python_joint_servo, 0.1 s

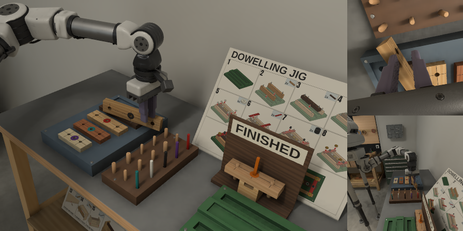R joints -28 107 85 105 74 90 19, 678 -215 70, 4 0 -100, -99 11 -3, 21. Torso joints 581. Base. Camera 44 -669 571, 73 43 -54, 53 -84 5
arm.servo_j([-0.484, 1.872, 1.490, 1.826, 1.294, 1.566, 0.328])
arm.gripper.move(0.021)
torso.move(0.581)
base.move(0.000, 0.000, 0.000)

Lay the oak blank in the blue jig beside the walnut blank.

arm.servo_j([-0.494, 1.874, 1.486, 1.830, 1.291, 1.568, 0.334])
